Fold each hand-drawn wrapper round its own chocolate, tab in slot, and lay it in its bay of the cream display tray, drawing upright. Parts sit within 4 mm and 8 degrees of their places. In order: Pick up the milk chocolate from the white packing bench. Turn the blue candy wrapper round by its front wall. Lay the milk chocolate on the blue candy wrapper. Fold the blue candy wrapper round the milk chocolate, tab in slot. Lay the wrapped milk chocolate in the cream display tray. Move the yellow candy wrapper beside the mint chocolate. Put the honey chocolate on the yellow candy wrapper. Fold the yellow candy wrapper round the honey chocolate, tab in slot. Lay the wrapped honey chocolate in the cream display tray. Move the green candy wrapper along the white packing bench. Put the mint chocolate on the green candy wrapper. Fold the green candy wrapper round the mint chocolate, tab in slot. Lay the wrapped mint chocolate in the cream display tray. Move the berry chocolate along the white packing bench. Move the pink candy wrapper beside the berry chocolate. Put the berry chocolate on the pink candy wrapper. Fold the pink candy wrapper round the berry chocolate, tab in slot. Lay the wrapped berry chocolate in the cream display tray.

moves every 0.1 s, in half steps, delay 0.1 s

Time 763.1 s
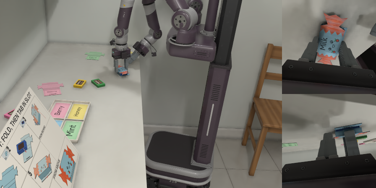C528 R494670678437571469544500410000e519562693 L484675657505600502589495544050e501552645

L510508504500500500500
L510510504500500503500
L510510504499500504500
L509512502
L510510501497500503500
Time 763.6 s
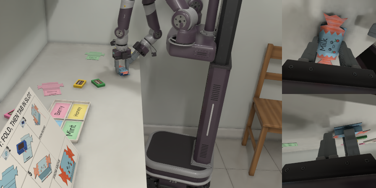C528 R494670678437571469544500410000e519562693 L485676658504600503589495544051e501553646

L508510500497500503500
L508510500
L504510501499500501500
hold
hold
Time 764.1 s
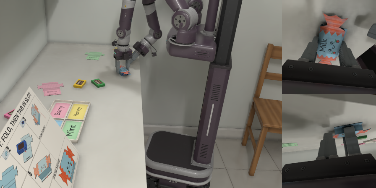C528 R494670678437571469544500410000e519562693 L486677658501600501590498544051e502553647

hold
L506506500500500497500
L507504501503500494500
L509504502504500493500
L509504502504500493500
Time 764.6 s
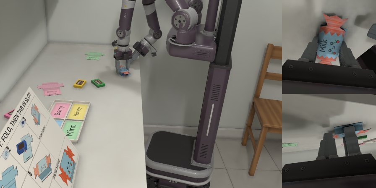C528 R494670678437571469544500410000e519562693 L486677658502600501590498544050e502553647

L509504502
L509506502500500500500
L507506501497500506500
L507508501497500506500
L507508501497500503500
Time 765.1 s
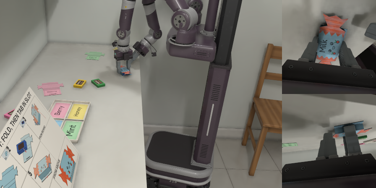C528 R494670678437571469544500410000e519562693 L487678659503600502590496544050e502554647

L504506501499500501500
hold
hold
L504502498501500496496
L506498500502500491509
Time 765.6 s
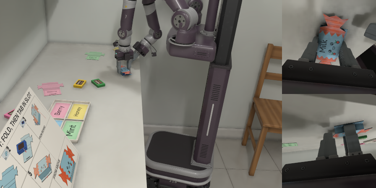C528 R494670678437571469544500410000e519562693 L487678659501600501590499545050e502553649

L507498501504500490500
L506498503
L504500501500500503500
L504502501496500507500
L504504501495500509500
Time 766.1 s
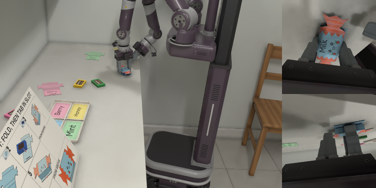C528 R494670678437571469544500410000e519562693 L488677659506600503589493544051e502554647

L506504503496500507500
L504504501497500506500
L504506501
hold
hold
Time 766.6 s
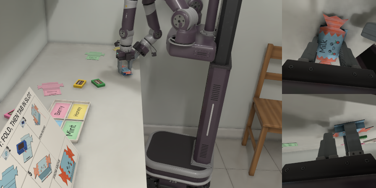C528 R494670678437571469544500410000e519562693 L489678659499600500590501544051e503553650

hold
L500498500
hold
hold
hold
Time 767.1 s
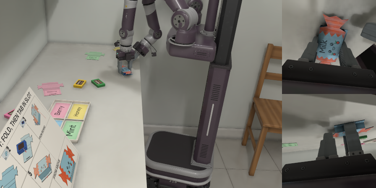C528 R494670678437571469544500410000e519562693 L489678659500600500590501544051e503553650

L503498500500500500510
L503498500500500500508
hold
L501492499
L503480500500500500497
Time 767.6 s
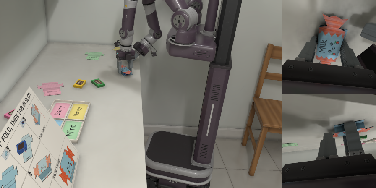C528 R494670678437571469544500410000e519562693 L489678659500600500590500544059e503553650

L503480500
L503490500500500500497
hold
L501500499500500500497
hold
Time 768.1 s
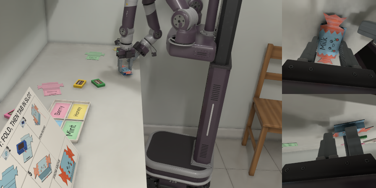C528 R494670678437571469544500410000e519562693 L489675659500600500590500544053e504551650

L503498500500500500497
hold
L501498501500500500497
hold
L500498500500500500497
L501498499
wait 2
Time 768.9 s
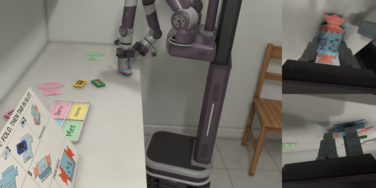C528 R494670678437571469544500410000e519562693 L489675659500600500590500544050e504551650

R503482500 L503480500
R503466508503502497517 L501460499
R510466536507514487500 L500448500
R521476571512530473537 L503452500
R530484601513542460500 L501470501
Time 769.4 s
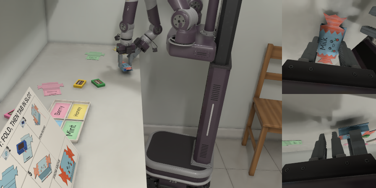C528 R495666681438574473541500409017e521555695 L489669659500600500590500544050e506545648

R536492615514550450522
R540496622511552447500
R543494621506552446523
R546490618501552446500
R544490609498550446509
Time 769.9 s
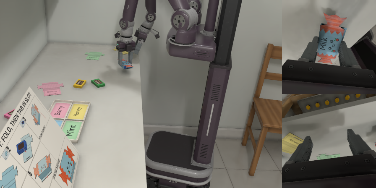C528 R505663712473596500496499400085e526539709 L489665659500600500590500544050e508542647

R536492585495542458500
R524494560496528472500
R513494533497516486500
R508496512
R503498503
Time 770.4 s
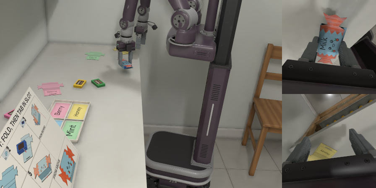C528 R512661728500600500469499405094e528536722 L489665660500600500590500544050e508542647

hold
R500500500501500499500 B500501500
B499508503
R501498499 B498521509
B497536515
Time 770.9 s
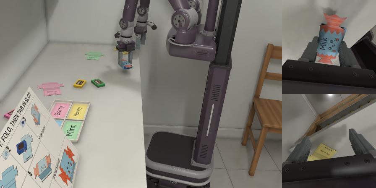C528 R511662727501600500470500405094e527536721 L489665658500600499589501545050e508542646

L500498489503500500500 B496548519
B496557522
B495562524
B495561525
B495556523
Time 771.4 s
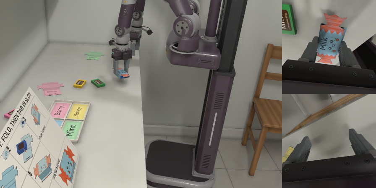C528 R502661693501600500477501403094e519536692 L485665623500600500586500551050e505542615

B496547519
B497535514
B498520508
B500510504
B501514506
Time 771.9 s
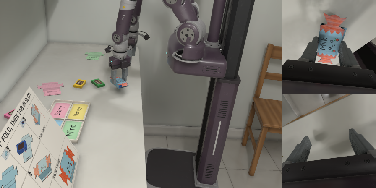C528 R498661669501600501482501402094e514536667 L484665598500600501583500556050e505542590

B502527511
B502542516
B503554521
B503561524
L503498500 B503562524
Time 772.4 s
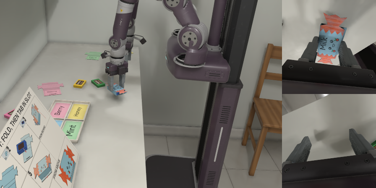C528 R493661651501600500486500401094e509536647 L482665579500600500580500559050e503542570

B502558523
B502551520
B502540516
B502526510
hold
